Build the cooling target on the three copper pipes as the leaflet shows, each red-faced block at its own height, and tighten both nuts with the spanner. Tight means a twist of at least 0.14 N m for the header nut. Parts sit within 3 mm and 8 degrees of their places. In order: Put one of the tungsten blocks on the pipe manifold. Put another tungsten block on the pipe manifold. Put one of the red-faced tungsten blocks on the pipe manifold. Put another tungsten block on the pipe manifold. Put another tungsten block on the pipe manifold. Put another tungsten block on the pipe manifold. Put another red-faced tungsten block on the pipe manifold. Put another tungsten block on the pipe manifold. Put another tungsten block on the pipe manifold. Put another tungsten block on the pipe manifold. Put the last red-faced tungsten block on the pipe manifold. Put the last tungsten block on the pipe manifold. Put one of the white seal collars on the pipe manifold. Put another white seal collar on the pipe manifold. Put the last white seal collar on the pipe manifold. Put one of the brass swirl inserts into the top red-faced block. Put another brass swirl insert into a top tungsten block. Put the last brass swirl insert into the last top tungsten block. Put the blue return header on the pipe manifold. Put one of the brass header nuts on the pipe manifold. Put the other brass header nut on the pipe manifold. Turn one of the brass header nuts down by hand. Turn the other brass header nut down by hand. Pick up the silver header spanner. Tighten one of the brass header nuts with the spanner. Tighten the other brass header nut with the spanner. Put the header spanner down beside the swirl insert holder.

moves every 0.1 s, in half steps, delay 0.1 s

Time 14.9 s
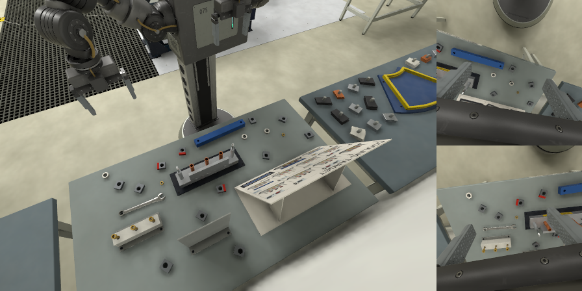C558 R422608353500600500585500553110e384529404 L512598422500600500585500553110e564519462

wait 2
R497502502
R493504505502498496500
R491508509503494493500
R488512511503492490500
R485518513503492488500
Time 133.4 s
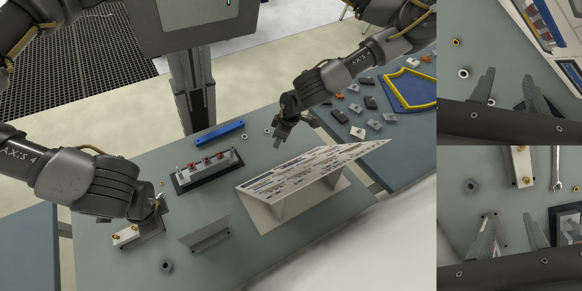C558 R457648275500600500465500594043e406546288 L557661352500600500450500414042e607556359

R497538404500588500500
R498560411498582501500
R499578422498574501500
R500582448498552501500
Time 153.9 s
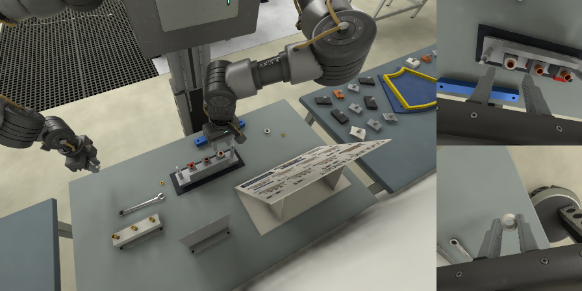C558 R386662329499600499477501597024e340550335 L503649342500600500410500456042e558555335

R587414470497434507500 L597490571500472500500e571476513
R603446466496430508500 L607498578502462499500e587498522
R616472464496426508500e632516351 L607500581502456499500e591506528
R624492468495426506500e662498348 L606506579502452499500e592514535
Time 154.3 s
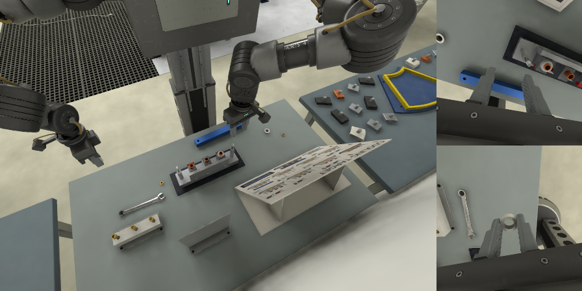C558 R405644323496600496432501573024e356551314 L523646358500600500422500437042e576551339

R625496475493424505500e679484365 L603512579500452500500e597522546
R625498489495426503500e684488396 L600528578500454500500
R626498501494426502500e692488417 L593542576500456500500e614562583
R627498513494428502500e692496442 L578568565502462499500
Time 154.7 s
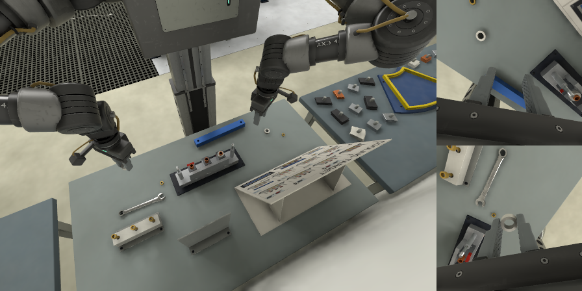C558 R430643319497599490404500529024e394549291 L544650374500600500447500415042e597559351

R631500522493432500500e697494460 L562586549502468499500
R630506530494438499500e693496485 L540586528500478500500e565578598
R626516535496442498500e674508503 L519570513500488500500e541562574
R613538535496450498500 L506538505e515534538
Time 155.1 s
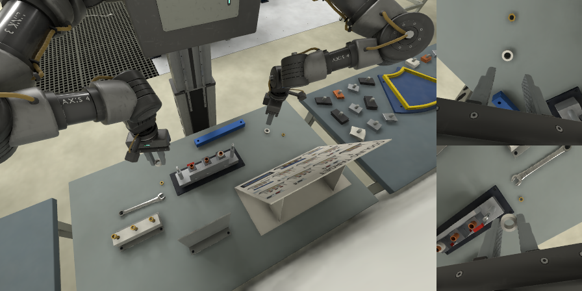C558 R454644323502599485401500487024e424548286 L555664382500600500464500407042e610571367

R594560531498460497500 L498512501
R558572520498474497500
R527568507499486498500
R507544503
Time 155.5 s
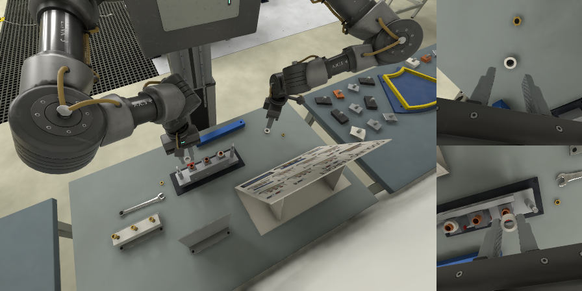C558 R473654329507599485409500459024e444558290 L555669383500600501466501406042e612576372

R500518500
hold
hold
hold
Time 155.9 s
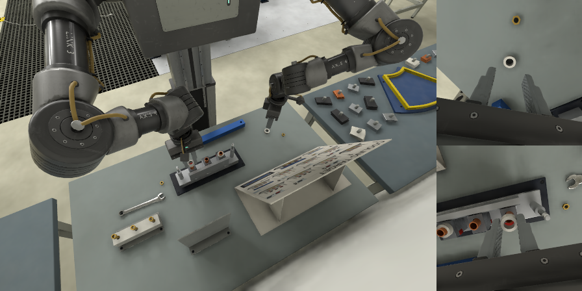C558 R474660329507599484410500457024e443564291 L555669383500600501466501406042e612576372

hold
hold
R498498501
hold
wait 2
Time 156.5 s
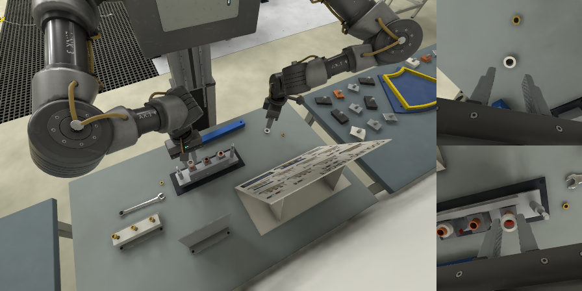C558 R474660329507599484410500457024e443564291 L555669383500600500466501406042e612576372

R500504500
R498508501
R498512501
R500510500
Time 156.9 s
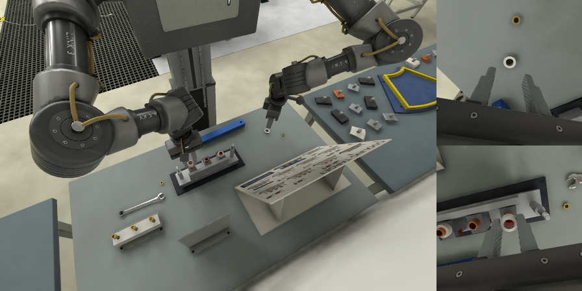C558 R474661329507599485410500457024e442564291 L555669383500600501466501406042e612576372

R501506494
R500502490
R503502490
R505502497
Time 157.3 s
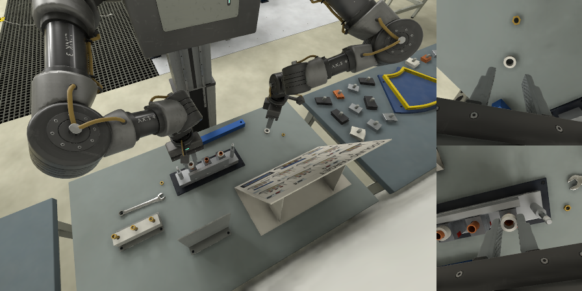C558 R474662329507599485410500457024e440565291 L555669383500600500466500406042e612576372

R503502498500500500500 L500500500500498500500
R500502497503500500500 L502500499
R498504497508500504500
R499506498512500506500
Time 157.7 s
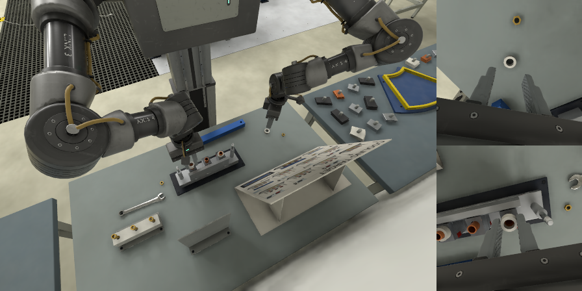C558 R474662329507599487410500457024e440566291 L555669383500600500466500406042e612576372

R500506500513500508500
R500506500515500507500
R498506501513500505500
R498506501510500503500
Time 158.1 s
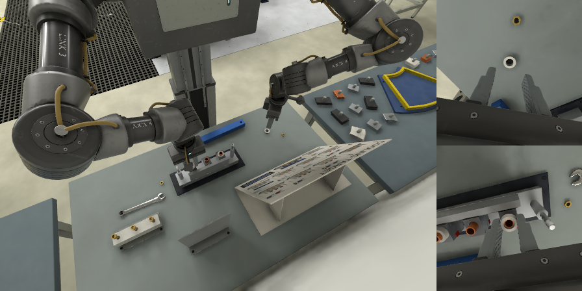C558 R474663329502600497410500457024e438565291 L555669383500600500467500406042e612576372

R501508502
R500510500501500502500
R500510500501500502500
hold
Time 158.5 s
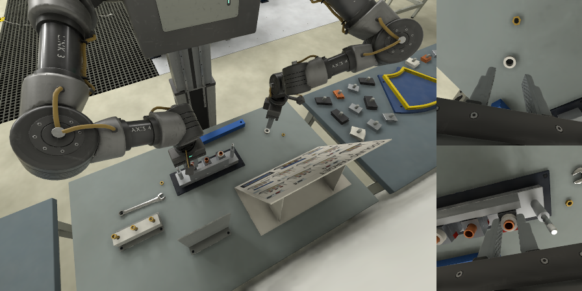C558 R474665329500600500410500457024e436566291 L555669383500600500467500406042e612576372

hold
L499520498500480500500
L499540498500458500500
L500556500500444500500
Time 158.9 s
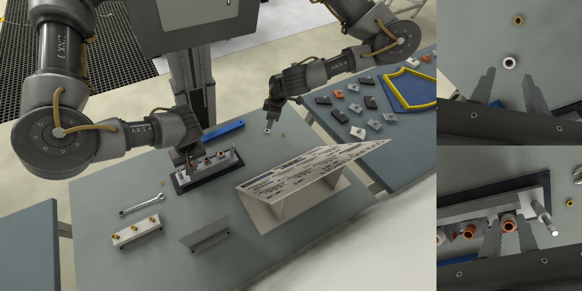C558 R474666329500600500410500457024e436566291 L555672383500600501475501403042e612576373

L500560500498446501500
L501556502498466501500
L501546502
L500526500499498498500
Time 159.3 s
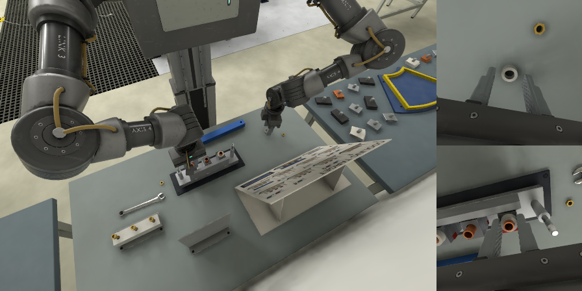C558 R474666329500600500410500457024e436566291 L555684383500600500505500400042e613586381

hold
L499500498500500500500
Le499494496
hold
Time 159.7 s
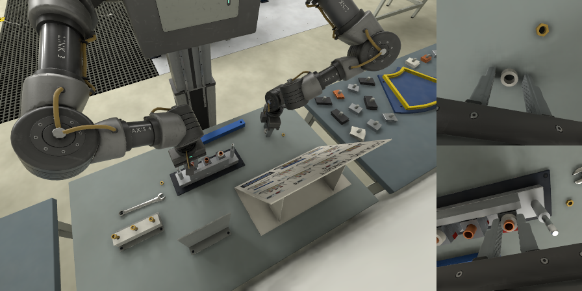C558 R474666329500600500410500457024e436566291 L555686383500600500505500400042e612587381

hold
hold
R500500500500500500519 L500500500500500500460
L500500500500500500460
L500500500500500500460
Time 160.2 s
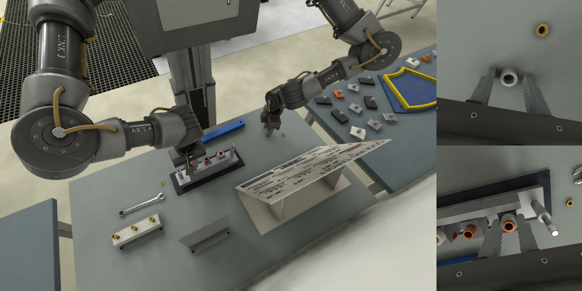C558 R474666329500600500410500457024e436566291 L555686383500600500505500400034e612586381

L498500501500500500466
hold
hold
R500486500 L497484500500502500500
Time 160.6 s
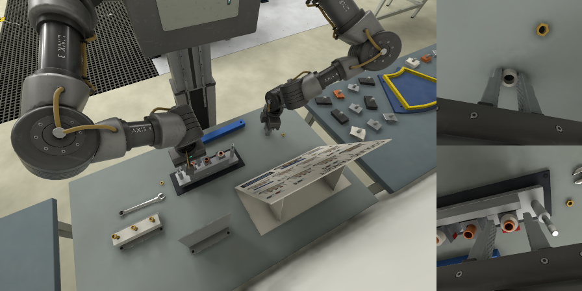C558 R474666329500600500410500457043e436566291 L555686383500600500505500400024e612586381

R500460500 L490458497500504500500
R499438498e508446487 L465438488499512498500
R495430496 L426432479499522496500
R481444477 L395438470500536493500e350484352
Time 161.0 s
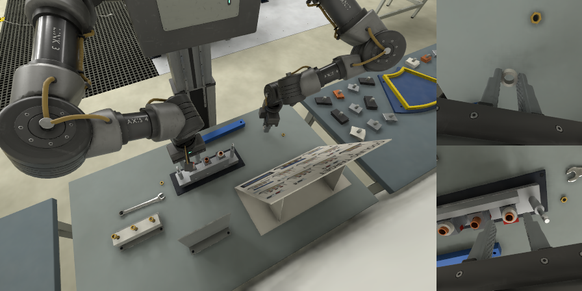C558 R474657329500600500410500457043e437561289 L551677381500600499499499400024e610583375

R460468445 L377448462500548490500e310472348
R440486415 L371456454500556490500e287440360
R429494401 L374460447497562490500e295426391
R424496394 L384460438496566491500e328430431
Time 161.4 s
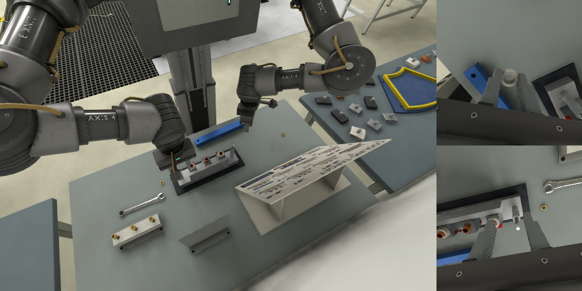C558 R464650314500600500410500457043e419550287 L523666372506600497460500408024e565573341

R425500391 L393460429496566491500
R429506394 L402460415494564492500
R431514397 L410462405494560495500
R441526410 L413468395493554497500
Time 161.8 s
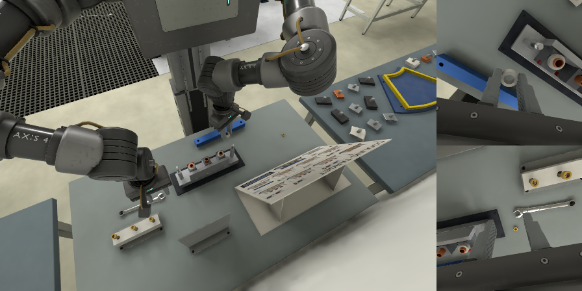C558 R451651295500600500410500457043e403547288 L505659358509599491427501431024e546564336

R457538437e474514509 L413476392493546497500
R476534466e491514504 L429498408494534499500
R491518487e500506500 L454526439496520501500e473518507
L478534469
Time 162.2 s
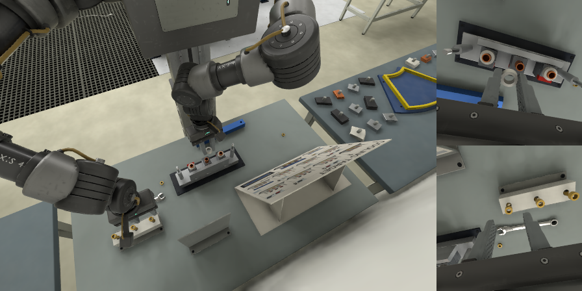C558 R442658283500600501410500457043e396549290 L489656338508599486411501455024e535557335

L495520489498504501500
L502506499
L501502502
hold
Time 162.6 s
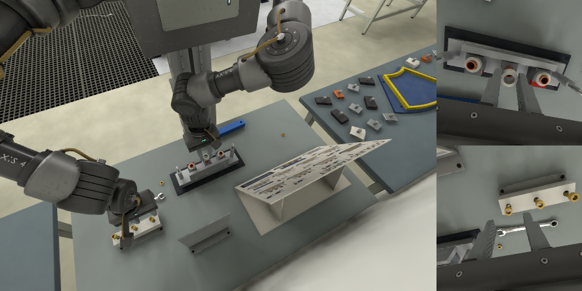C558 R443658283500600500410500457043e396549290 L488660335507599484409500458024e533560336

hold
hold
R503498500
R504498502 L503502500
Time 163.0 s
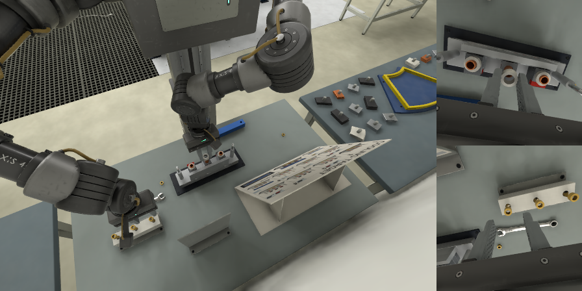C558 R443658283500600500410500457043e396549290 L488660335507599484409500458024e533561336

L501502502
L501500502
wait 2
L500500500
L500504500
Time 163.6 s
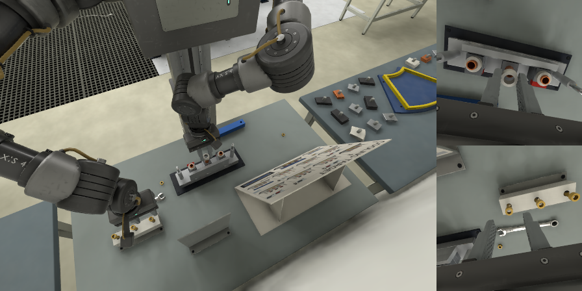C558 R443658283500600500410500457043e396549290 L488660335507599484409500458024e534561336

L500510500
L500512500
L500508497
L501502492e504510502
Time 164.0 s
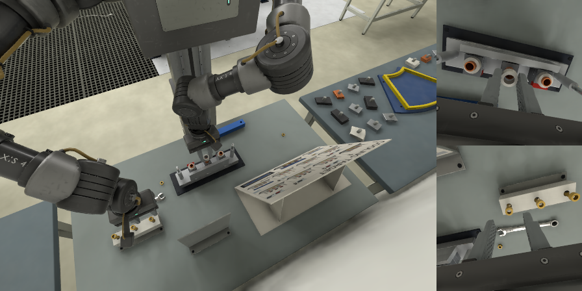C558 R443658283500600500410500457043e396549290 L488662335507599485409500458024e533562336

L504500492e510516503
L508500497e515520504
L508502497
L502504496503500500500
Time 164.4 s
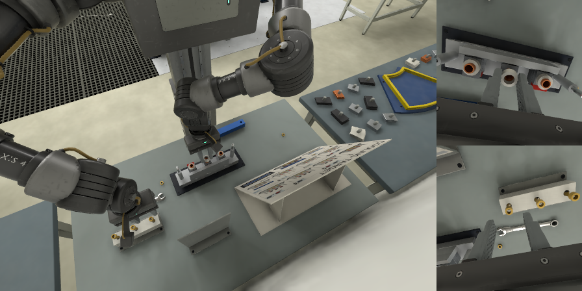C558 R443658283500600500410500457043e396549290 L488662335507599485409500458024e536565337

L502504496507500503500
R502500499 L502506499511498505500
L503506500513498508500
L501508502515500507500
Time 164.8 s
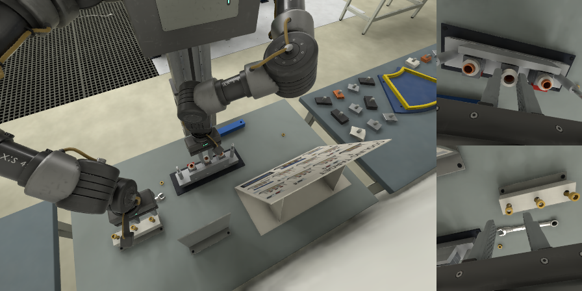C558 R443658283500600500410500457043e396549290 L488663335504599491410500457024e538566337

L500506500513500505500
L500506500511500505500
L500508500
L501510502
